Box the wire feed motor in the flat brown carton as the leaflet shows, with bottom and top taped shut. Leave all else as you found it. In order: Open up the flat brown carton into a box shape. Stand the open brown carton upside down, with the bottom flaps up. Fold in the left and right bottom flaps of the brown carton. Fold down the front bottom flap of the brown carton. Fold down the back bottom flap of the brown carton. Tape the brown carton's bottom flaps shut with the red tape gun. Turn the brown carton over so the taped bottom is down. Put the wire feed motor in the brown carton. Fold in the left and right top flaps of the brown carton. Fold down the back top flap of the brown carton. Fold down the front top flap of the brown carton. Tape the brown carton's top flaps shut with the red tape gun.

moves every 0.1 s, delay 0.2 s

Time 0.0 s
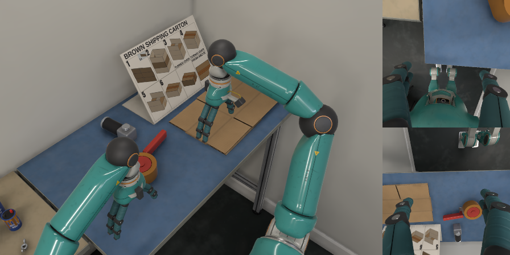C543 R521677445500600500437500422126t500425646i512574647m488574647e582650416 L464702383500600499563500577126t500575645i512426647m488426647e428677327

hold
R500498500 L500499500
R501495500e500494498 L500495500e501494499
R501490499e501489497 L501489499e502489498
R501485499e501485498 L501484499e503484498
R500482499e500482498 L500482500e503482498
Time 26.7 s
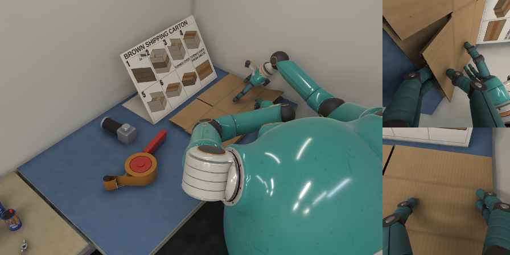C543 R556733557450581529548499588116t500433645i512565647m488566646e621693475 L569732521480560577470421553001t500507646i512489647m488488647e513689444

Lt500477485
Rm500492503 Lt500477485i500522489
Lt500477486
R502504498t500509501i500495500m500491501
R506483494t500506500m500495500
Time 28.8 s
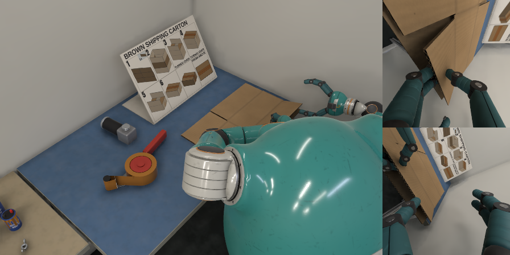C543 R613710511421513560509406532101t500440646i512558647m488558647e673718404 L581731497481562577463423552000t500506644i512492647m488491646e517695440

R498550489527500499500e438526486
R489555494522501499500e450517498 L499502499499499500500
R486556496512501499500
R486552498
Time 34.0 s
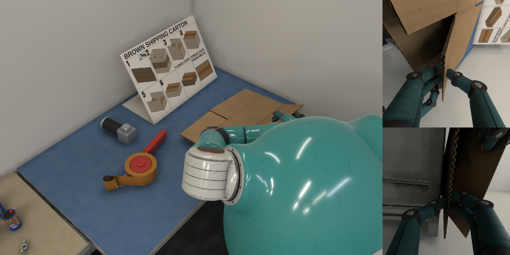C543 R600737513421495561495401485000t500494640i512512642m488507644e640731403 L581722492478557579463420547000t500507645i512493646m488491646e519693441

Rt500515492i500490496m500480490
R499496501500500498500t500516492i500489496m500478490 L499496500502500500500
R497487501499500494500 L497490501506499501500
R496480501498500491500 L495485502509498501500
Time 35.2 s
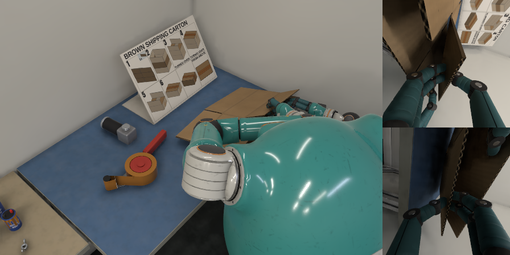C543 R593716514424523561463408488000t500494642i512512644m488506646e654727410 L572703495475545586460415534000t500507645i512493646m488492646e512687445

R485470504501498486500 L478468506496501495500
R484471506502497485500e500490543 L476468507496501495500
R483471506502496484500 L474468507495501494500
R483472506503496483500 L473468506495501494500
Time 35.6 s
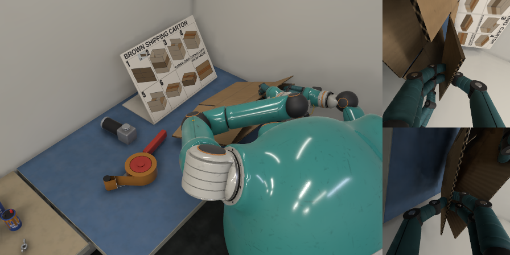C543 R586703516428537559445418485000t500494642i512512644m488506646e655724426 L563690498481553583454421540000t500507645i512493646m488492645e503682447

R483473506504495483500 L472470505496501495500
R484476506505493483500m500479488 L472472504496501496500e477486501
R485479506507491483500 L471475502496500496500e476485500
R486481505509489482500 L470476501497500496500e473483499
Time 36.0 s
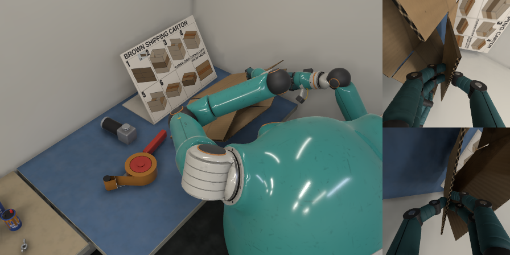C543 R579691518435551556428435475000t500494642i512512644m488506646e655714447 L551678500487560579448428546000t500507645i512493646m488493645e493677448

R486482505510487482500i500490496m500478487 L470477500497501497500t500476485m500518491e468477498
R486483505509487482500 L470478500497501497500e465472496
R486483505509487483500 L471480499497500497500e464470493
R487485504509486483500 L472483497497500496500e465472489
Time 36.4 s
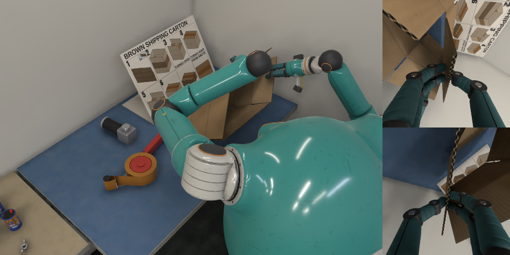C543 R573683520440559553421460454000t500494642i512512644m488507646e654701462 L538668501491564576445433550000t500507645i512493646m488493645e480668447

R488486503509485484500 L473485495497501496500e467476487
R488486503509485484500 L473486494496501497500e470478485
R488486504509485484500 L473487494496500497500e472479484
R488485504508485484500 L474487494497500497500e472479482
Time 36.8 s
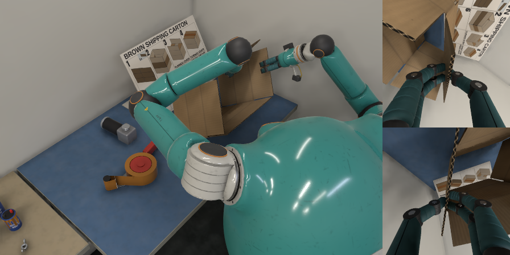C543 R567677521444566550426487434000t500494642i512512644m488507646e651689473 L527662499496568573442439554000t500507645i512492646m488493645e466658441

R489488504507484484500 L474491494496500496500e473482480
R488488505506483484500 L474493494495500495500e475486479
R487489506504483485500 L475495494494501495500
R487490506503482485500 L475497495494501495500
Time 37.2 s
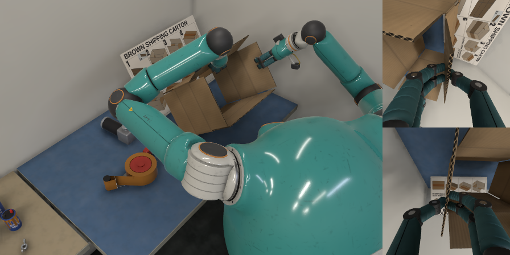C543 R562671522449573545444512418000t500494642i512512644m488507646e646677480 L516657497500572569438446557000t500507645i512492646m488493645e455650433

R487489506504482484500 L474497495494500494500
R488490506504482485500 L477499494494500494500
R490494505503481486500 L483503491495500495500
R492497504502481487500 L488506490495500496500
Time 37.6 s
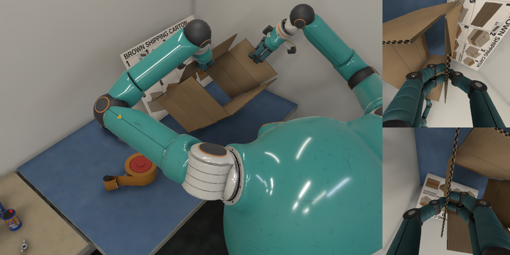C543 R556666524456581537471527408000t500494642i512512644m488507646e639665486 L507656494508577563435456562000t500507645i512492646m488493645e448651426

R493497504502480487500 L489507490495500496500
R493497504503480487500 L489506490495500496500
R492497504503480487500e486478503 L489507489495499496500i500522488m500517492
R494498503502484489500e491478502 L491506491496499497500
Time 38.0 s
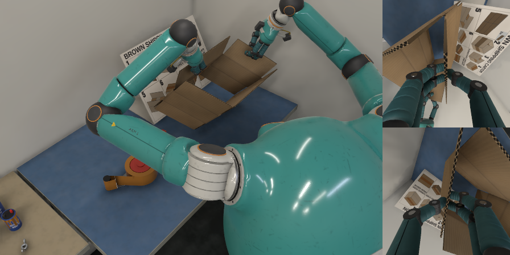C543 R552664525462588529505533406000t500494642i512512644m488506645e632656488 L503658490514581558432465565000t500507645i512492647m488493645e444653421

R498499502501492494500e497487501
R501502502 L497502498
R502502502500499500500
hold
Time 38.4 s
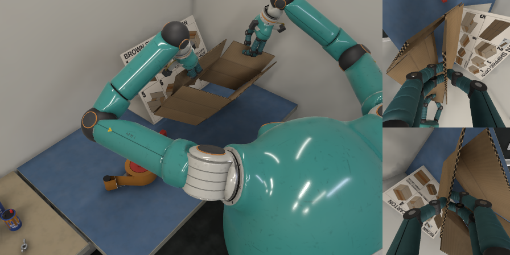C543 R550664525468591526522534408000t500494642i512512645m488506645e629650489 L501660488516582555431469565000t500507645i512492647m488493646e443654418

hold
hold
R502501495498508500500e502497500 L497501504498504500500
R503500488496516500500e505489500 L496501508497508499500
R502499484495518500500e507481499 L495502510496509499500
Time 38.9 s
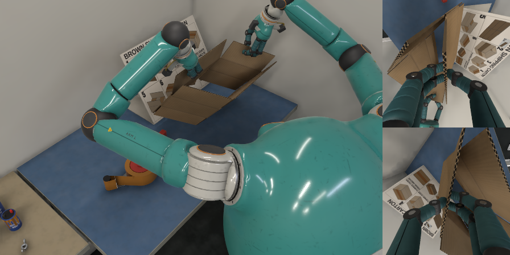C543 R550664525468591526521534408000t500494642i512512645m488506645e630650489 L501659488516582555432469566000t500507645i512492647m488493646e443654418

R502499483495518500500e504482499 L495502511496509499500
R501500483495518500500e502482499 L497501512497510498500
R501501483494518499500e500484500 L497502512497510498500
R501499483494518500500e499482499 L497501512497510499500
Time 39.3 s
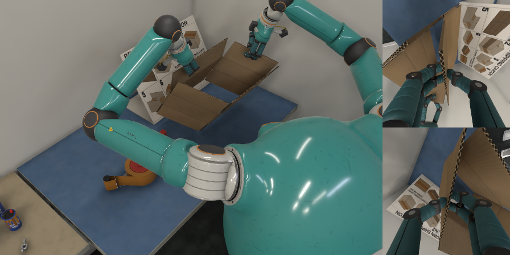C543 R552663519475593528495528404000t500494642i512513645m488506645e632642488 L499659492525584548441474576000t500507645i512492647m488494645e444655420

R501499483494518500500e498483498 L497501511497510499500
R501497483495518500500e498480497 L498500511497510499500t500476485m500516493
R501499483495518499500e497482498 L497501511497509499500
R501499483495518499500e497481497 L497500511498509499500
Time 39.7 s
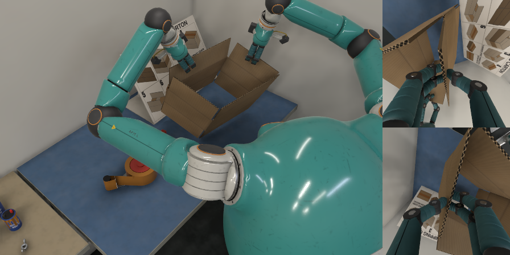C543 R553663512483595527469520407000t500494642i512513645m488505645e632634488 L498660497535585540452479585000t500507645i512492647m488494645e446654423

R501499483495518499500e497482497 L497500512498510499500
R501497484495518500500e498480496 L497499511497510499500
R502499484494518500500e497484497 L497501511497509499500
R503498484495518499500t500518489m500479489e496489497 L497499511498509499500
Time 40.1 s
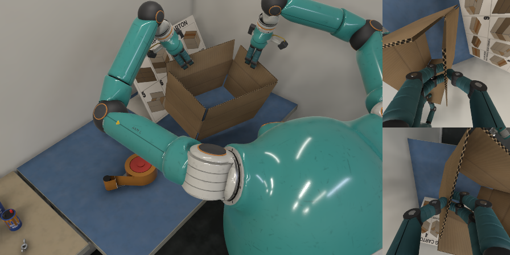C543 R553662504491597523445515418000t500494642i512513645m488506645e630626486 L498660502542585531465484592000t500507645i512492647m488493646e450653428

R503499485495518499500e496489497 L498500512497508499500
R502501493494518499500e497488497 L501503513496505500500
R502505502492518500500e497495499 L505509515494502500500
R502505508491518500500 L507510516493501499500
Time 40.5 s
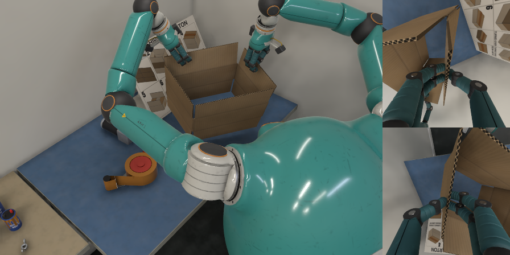C543 R554662498496598518425509435000t500494642i512512645m488507646e629621485 L497660506548585521477489597000t500507645i512492646m488493646e456651434

R502506510491517500500i500492497m500477488 L509510516492500499500
R502507510491517500500 L509511516492499500500
R502507509492516500500 L508511515493499500500
R501504506495510499500 L505506509496499500500
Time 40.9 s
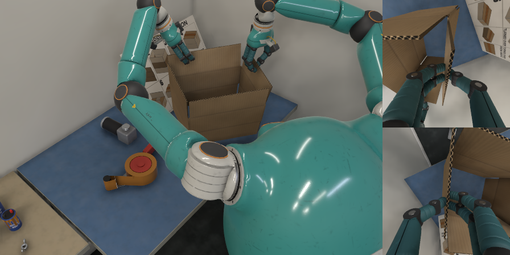C543 R554664500499600506411502455000t500494642i512511644m488507646e627623486 L501665513550586510479501598000t500507645i512493646m488493646e465648442

R501502502 L501502503
R500500500500501500500
hold
hold
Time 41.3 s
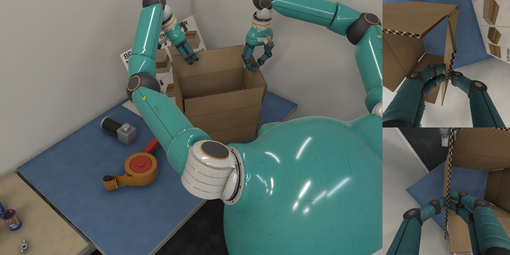C543 R555666502500600500406500466000t500494642i512511645m488507646e626624486 L503668516550586506479506598000t500507645i512493646m488492646e469646444

R501501502496502498500 L501500502498500501500
R500501503493503497500 L503501503496500502500
R499501503492504497500e488498500 L504501504495500503500
R499501503493505497500 L504501504495500503500
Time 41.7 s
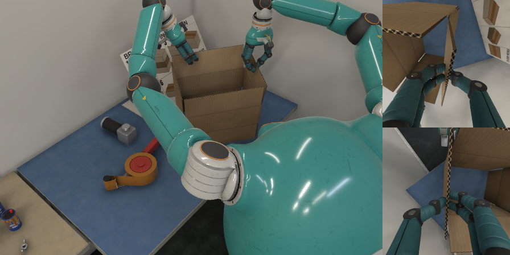C543 R555666503501600497405500469000t500494642i512511645m488507646e625624486 L504668516550587504479508598000t500507645i512493646m488492646e471645446

R499500503493505496500e487496498 L505500504495501503500
R499500503493504496500 L504500503495501503500
R499500502495503498500
hold
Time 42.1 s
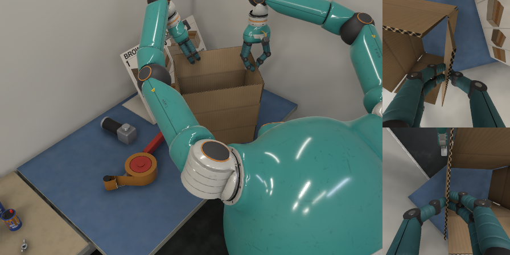C543 R554666504505599486403502475000t500494642i512511645m488507646e619623485 L506668518547588496480515597000t500507645i512493646m488493646e480639449

L500500501
hold
L500499500
R501501500 L500501500
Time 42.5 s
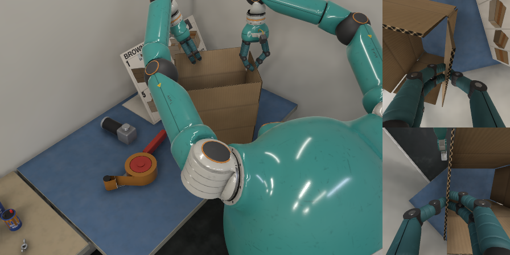C543 R554666504506598483403502476000t500494642i512511645m488507646e619623485 L506668518546589495480516597000t500507645i512493646m488493646e481638450

R501506500499500499500 L500506501499500501500
R501512501498500499500e498503501 L501511501499501501500
R501514501497501499500 L501512501
R500511500498501499500 L500511501500501501500
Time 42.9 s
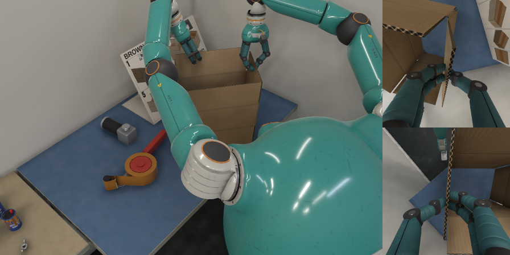C543 R554668504506598483403502476000t500494642i512511645m488507646e619624486 L506670518545589494480517597000t500507645i512493646m488493646e482639450

R500510499 L500510501
R500508500 L500508500500500501500
R501505500 L500504500
hold
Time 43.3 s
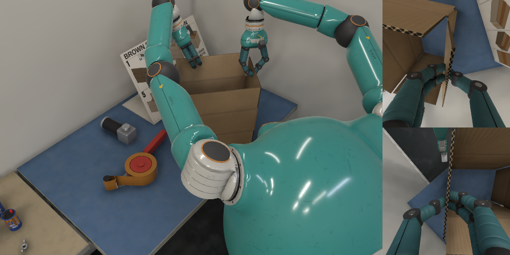C543 R554673504507598481403502477000t500494642i512511645m488507646e619626486 L506675519545589493482517597000t500507645i512493646m488493646e482642450

Rt500519488i500493497m500477487
hold
R500500500t500515492i500495498m500482491 L500500500t500481489i500516492m500513494
Rt500505497i500498499m500494497 Lt500493497i500506498m500505498
Rt500499500i500501500m500501500 Lt500501500i500499500m500499500
Rt500498500i500502500m500502500 L499500500t500502500i500498500m500498500
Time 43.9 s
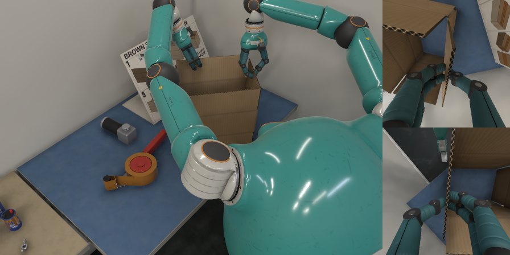C543 R554674504507598481403502477000t500493642i512511645m488507646e619626486 L507676519545589493481517597000t500508645i512492647m488492646e482642450

Rt500497500i500503500m500503500 Lt500503499i500497499m500497500
Rt500496500i500504500m500504500 Lt500503499i500496499m500496500
Rt500485502i500513501m500517500 Lt500513500i500488500m500488500
Rt500476502i500522501m500524500 Lt500522500i500481500m500480500
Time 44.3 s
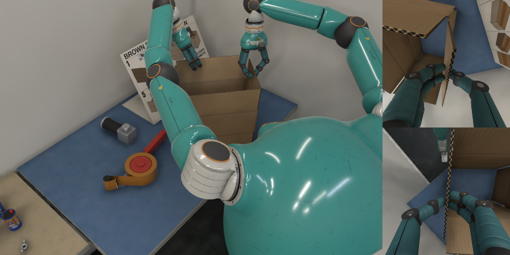C543 R554674504507598480403502477005t500490642i512514645m488510646e619627486 L506676519544589493481517597004t500511645i512490646m488490646e482642450

Rt500470502i500528501m500529500 Lt500528499i500477500m500477500
Rt500469502i500530501m500529501 Lt500517500i500483500
Rt500472501i500529500m500528500 Lt500507500
Rt500480500i500518500
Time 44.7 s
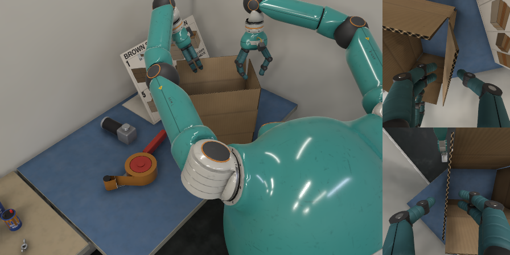C543 R554674504507598480403502477062t500461645i512540647m488538647e619626486 L506676518544589493481517597051t500537645i512469646m488468646e482642450

hold
hold
hold
hold
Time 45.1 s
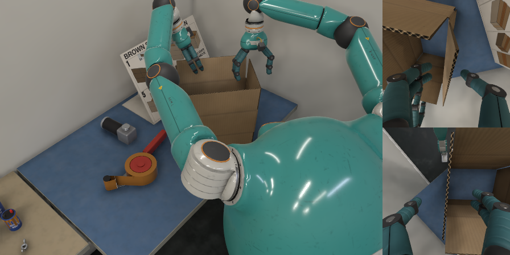C543 R554674504507598480403502477099t500441645i512558647m488557647e619626486 L506676519544589493481517597055t500537645i512465646m488464646e482642450

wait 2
L500499500
R500497500 L500496500
R500492500 L500491499
R500485500 L499483496504500500500
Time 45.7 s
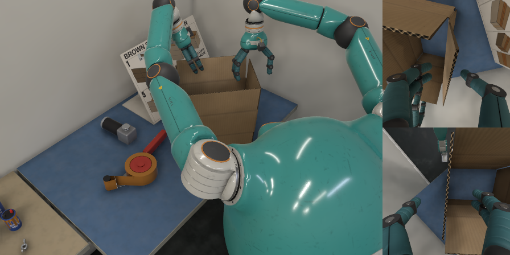C543 R554673504507598480403502477100t500441645i512558647m488558646e619626486 L506675519544589493481517597055t500537645i512465646m488464646e482641450

R500480500e497484496 L497475491508500501500
R499473500e496477493 L495469486511500502500e466502484
R500469500500500501500e498483495 L495466485511499501500e467494482
R501474500500503510500 L497472489504492499500e479490487
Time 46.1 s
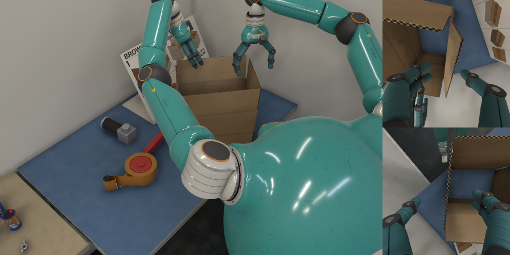C543 R554665504507598480403502477100t500441645i512558647m488558646e617620485 L505665516543590502481506598055t500537645i512465646m488464646e472642446

R501488502499506519500 L497483494495483495500e490494495
R499502502499507525500 L495490495489477492500e491499494
R496516500499508526500 L490496492487473491500
R494522498499508526500 L487499489486472491500
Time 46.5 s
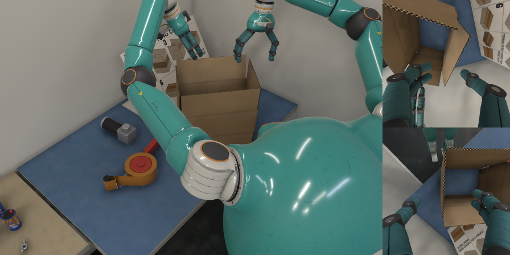C543 R553659505482596480404479484100t500441645i512558647m488558646e630621485 L503656512546588509460511591055t500537645i512465646m488464646e465639441

R494522498499507525500 L486500488485472491500
R495518499499505516500 L487501489484472490500
R496513500499502506500 L488501489484472490500
R497507500 L486501488483473490500
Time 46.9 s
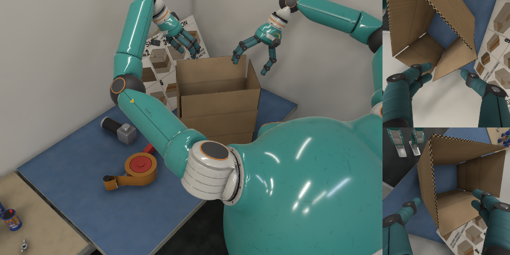C543 R550667504450585482415448493100t500441645i512558647m488558646e647633485 L498656507553584512430536562055t500537645i512465646m488464646e458643436

L486501488482474490500
L487500489482474490500
L488500489482474490500
L488501489481474489500e485504483
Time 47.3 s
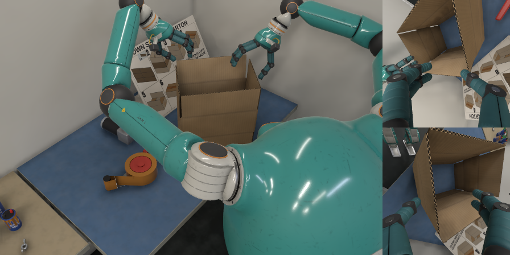C543 R549669504449584482415447494100t500441645i512558647m488558646e647634485 L492656502560579513420558519055t500537645i512465646m488464646e452647430

L487501489480475489500
L487501489480476489500
L488501489480476489500
L487501489479477489500
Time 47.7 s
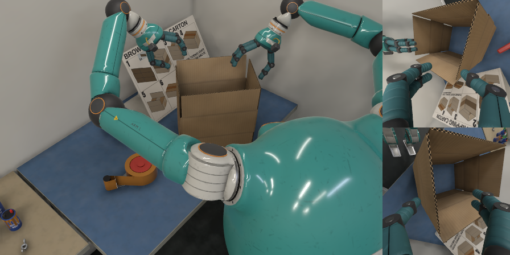C543 R549669504449584482415447494100t500441645i512558647m488558646e647634485 L487656497567573515433568471055t500537645i512465646m488464646e446649423

L487502488479477489500
L488504489478478489500
L490507489478478489500
L492510491477479488500
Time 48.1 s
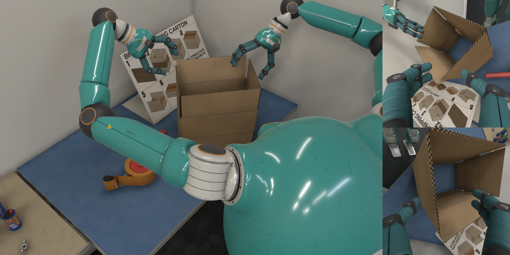C543 R549669504449584482415448494100t500441645i512558647m488558646e647634485 L482657493573567517460561431055t500537645i512465646m488464646e441651416

L494513493477479488500
L497516496476480488500
L500517497476481488500
L502517499476481488500
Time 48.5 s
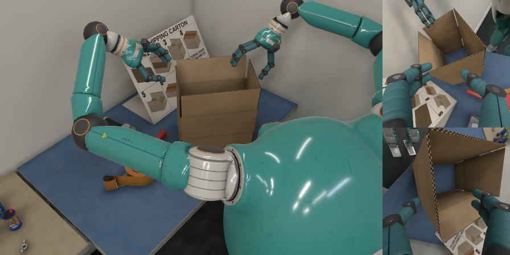C543 R549669504449584482415448494100t500441645i512558647m488558646e647634485 L479662489578560519495536407055t500537645i512465646m488464646e438655409

L503516500477482489500
L503516500483488492500
L503517500491494496500
L504517501496497498500
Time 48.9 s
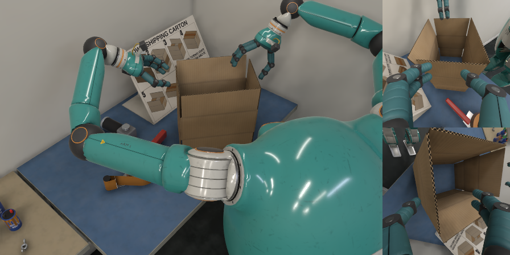C543 R550669504449584482415448494100t500441645i512558647m488558646e647634485 L480669489582554520522503403055t500537645i512465646m488464646e437659406

L504516501
L503513500
L502510500
hold
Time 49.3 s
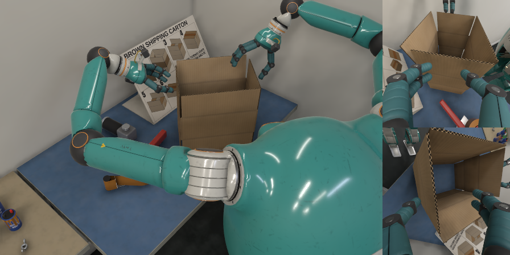C543 R550669504449584482415448494100t500441645i512558647m488558646e647634485 L482676489582553520525499403055t500537645i512465646m488464646e437662405

hold
L500500500
hold
R499500500 L501500501
R493498500 L504499503501501500500
R487495501500501500500 L508498505
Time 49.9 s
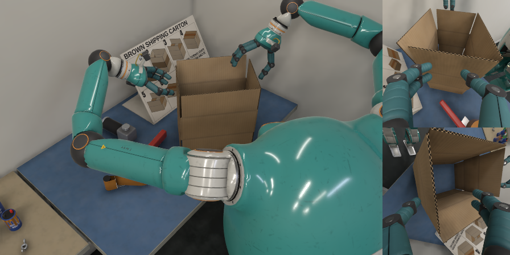C543 R549669504449584482415448494100t500441645i512558647m488558646e647634485 L482677489582553521525499403055t500537645i512465646m488464646e437663405

R483495501 L511498506501502502500
R482497500 L514498505500503504500
R482500498 L518499504500503505500
R480501497 L521501504500503506500
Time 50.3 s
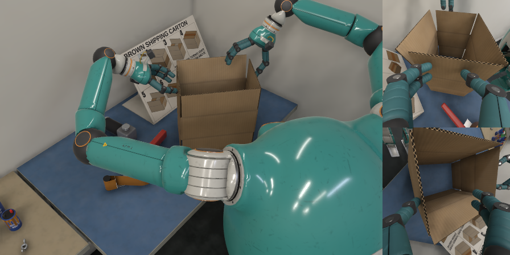C543 R543667504449584482415448495101t500439645i512558647m488558646e641633486 L487676492581555518522501402055t500537645i512465646m488464646e438662408

R477504497500500500500t500503501 L523504504500503507500
R475509496501500498500t500506501e477498503 L523508504499503508500
R476513496501500495500t500508502e473496502 L520511503500502508500
R477514496501499493500t500510502 L517513502501500508500
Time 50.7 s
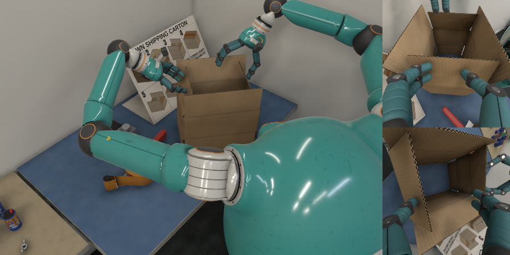C543 R534669503452586483414450494106t500434644i512558647m488558646e632633487 L496678493576563514516502401055t500537645i512465646m488464646e441661414

R478516496501499491500t500511502 L513513502502499507500t500500501
R479519496502499489500t500511502 L511514501503499507500
R482522497502498487500t500510502 L508515501504499506500e498499498
R484522497502498485500 L506514501503500506500
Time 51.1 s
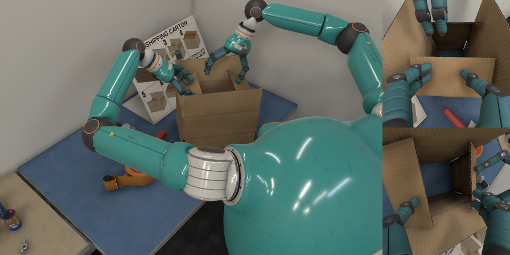C543 R526676501465592484407463492101t500439645i512558647m488558646e617632487 L501683494569571515515507401054t500536645i512465646m488464646e442661415

R488523498502498485500t500507501 L504513501502501505500
R491522498502498485500t500505500 L503511501502501504500
R493522499502498485500t500503500 L502511501502501504500
R494521498502498486500m500503500 L502508500502501503500t500501500
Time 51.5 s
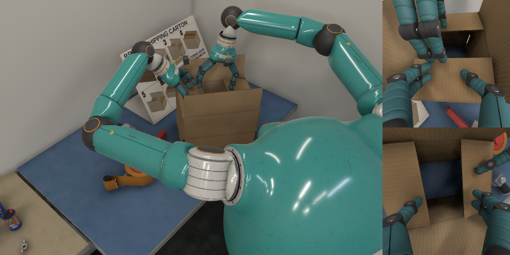C543 R522685500488598486402486489095t500445646i512558647m488556647e600632484 L503688494563575517514510402055t500536646i512464646m488464646e442660416

R496516498502498491500t500501500m500505500 L503504500502501502500
Rt500499500m500507500 Li500504500
Rt500499500m500506499 Li500506500
Rt500498500m500506499
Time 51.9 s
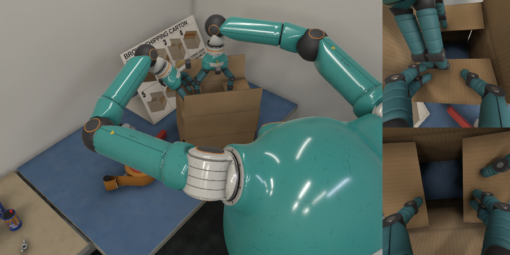C543 R521690500501599488401499486095t500445646i512558647m488555647e591633481 L504690494561577518513512402057t500537646i512460647m488464646e442661416

Rt500495499m500503499 Li500507499
Rt500489498i500507499m500510498 Li500508499
Rt500475494i500522495m500525494 Li500509499
Rt500465487i500532489m500535489 Lt500499499i500509499
Rt500464482i500533486m500538485 Li500509499
